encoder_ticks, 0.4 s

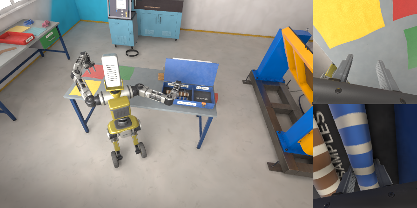R joints 93 139 -98 98 -93 84 79, 45 -634 30, 1 0 -100, -87 50 0, 37. L joints 115 16 -117 46 -49 95 51, 566 153 222, -9 -15 -98, 43 -90 10, 50. Torso joints 330. Base. Camera -1125 105 1386, 63 -27 -73, -37 -93 2
3111,3629,930,3163,988,3007,2951,37,3359,2235,716,2573,1486,3124,2623,50,330,0,0,2048

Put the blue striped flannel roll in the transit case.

3108,3626,929,3164,985,3007,2956,52,3359,2235,716,2572,1486,3125,2623,50,330,0,0,2048
